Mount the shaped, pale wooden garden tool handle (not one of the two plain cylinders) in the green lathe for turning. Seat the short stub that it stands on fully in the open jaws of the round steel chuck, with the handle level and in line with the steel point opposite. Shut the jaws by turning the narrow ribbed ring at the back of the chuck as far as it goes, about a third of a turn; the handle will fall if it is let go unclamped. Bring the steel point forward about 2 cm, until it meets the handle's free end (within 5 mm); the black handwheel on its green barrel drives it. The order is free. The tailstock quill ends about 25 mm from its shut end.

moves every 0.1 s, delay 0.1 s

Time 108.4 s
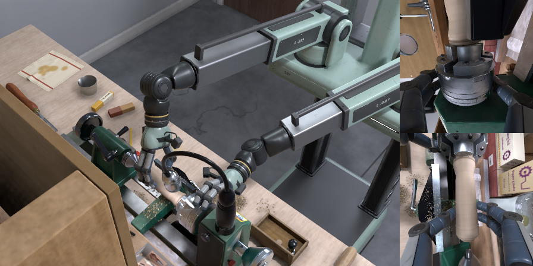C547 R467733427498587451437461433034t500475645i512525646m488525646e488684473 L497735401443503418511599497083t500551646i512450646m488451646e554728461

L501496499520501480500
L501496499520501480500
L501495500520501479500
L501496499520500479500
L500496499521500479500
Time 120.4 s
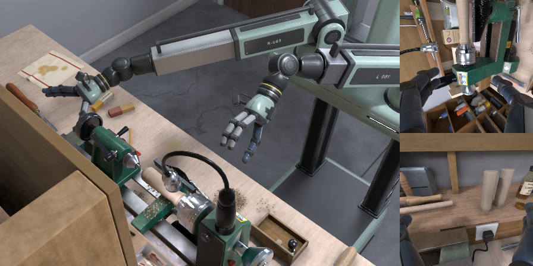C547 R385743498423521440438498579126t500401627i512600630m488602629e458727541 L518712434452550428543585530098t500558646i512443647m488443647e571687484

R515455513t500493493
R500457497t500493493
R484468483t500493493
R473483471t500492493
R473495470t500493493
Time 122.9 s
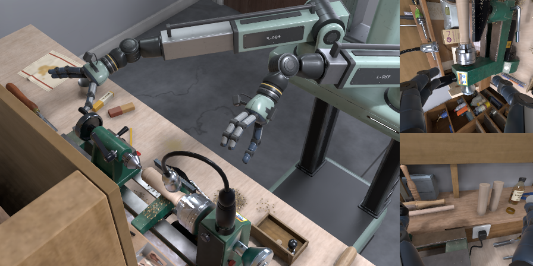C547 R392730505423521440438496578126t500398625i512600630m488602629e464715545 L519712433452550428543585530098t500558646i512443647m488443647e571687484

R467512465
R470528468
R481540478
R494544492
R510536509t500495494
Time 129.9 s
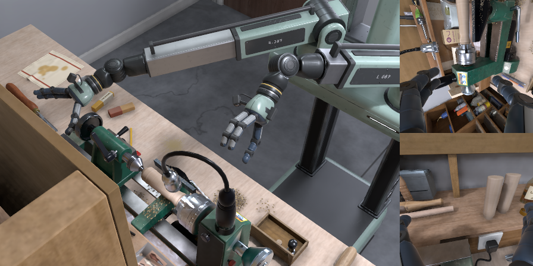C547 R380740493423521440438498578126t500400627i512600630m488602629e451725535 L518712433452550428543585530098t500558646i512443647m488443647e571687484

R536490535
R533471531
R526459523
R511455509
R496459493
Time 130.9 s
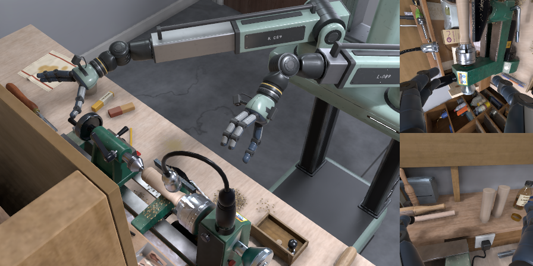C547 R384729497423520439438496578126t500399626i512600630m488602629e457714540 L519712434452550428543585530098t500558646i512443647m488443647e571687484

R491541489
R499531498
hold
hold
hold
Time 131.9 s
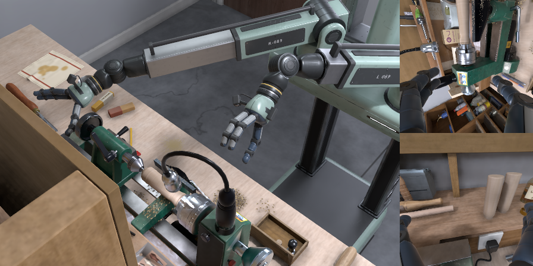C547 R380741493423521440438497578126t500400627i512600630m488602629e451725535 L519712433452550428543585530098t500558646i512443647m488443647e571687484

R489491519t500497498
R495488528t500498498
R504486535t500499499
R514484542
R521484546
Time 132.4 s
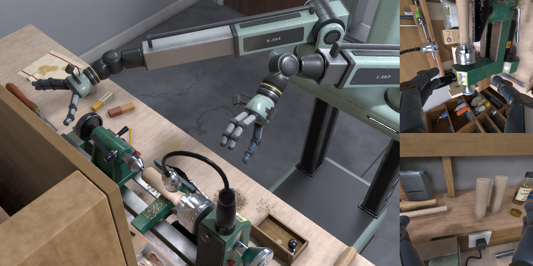C547 R378738503423521440438497578126t500399626i512600630m488602629e449723542 L518712433452550428543585530098t500558646i512443647m488443647e571687484

R525484546
R525485544
R520487536
R515490526
R509494515
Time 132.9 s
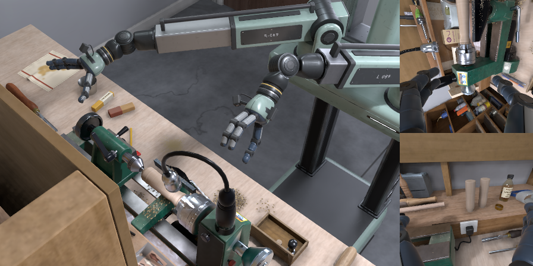C547 R386732520423520440438497579126t500398626i512600630m488602629e458718557 L519712433452550428543585530098t500558646i512443647m488443647e571687484

hold
hold
hold
hold
hold
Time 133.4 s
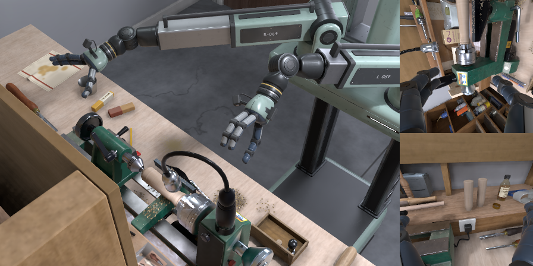C547 R388731523423520440438497578126t500398626i512600630m488602629e460717561 L519712433452550428543585530098t500558646i512443647m488443647e571687484

hold
hold
hold
hold
hold
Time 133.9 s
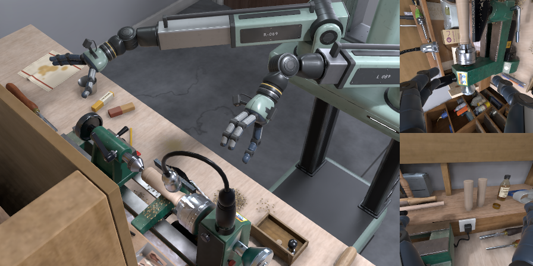C547 R388731523423520440438497578126t500398626i512600630m488602629e460717561 L519712433452550428543585530098t500558646i512443647m488443647e571687484

done
